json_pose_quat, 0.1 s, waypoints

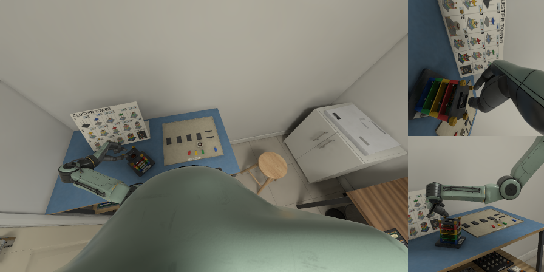R 538 389 186, 14 -70 -70, 98 20 0, 11, tips 19 35 149, 21 78 150, 8 52 89, -13 48 80. Base. Camera 97 -14 941, 52 -11 -85, -20 -98 0
{"arm": {"position": [0.538, 0.389, 0.186], "rotation": [0.300, 0.585, 0.713, -0.243], "gripper": 0.011, "thumb": [0.019, 0.035, 0.149], "index": [0.021, 0.078, 0.150], "middle": [0.008, 0.052, 0.089], "ring": [-0.013, 0.048, 0.080]}, "base": [0.000, 0.000, 0.000]}

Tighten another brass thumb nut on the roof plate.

{"arm": {"position": [0.525, 0.335, 0.183], "rotation": [0.321, 0.517, 0.763, -0.216], "gripper": 0.012, "thumb": [0.019, 0.034, 0.149], "middle": [0.008, 0.052, 0.090], "ring": [-0.014, 0.048, 0.080]}, "base": [0.000, 0.000, -0.001]}
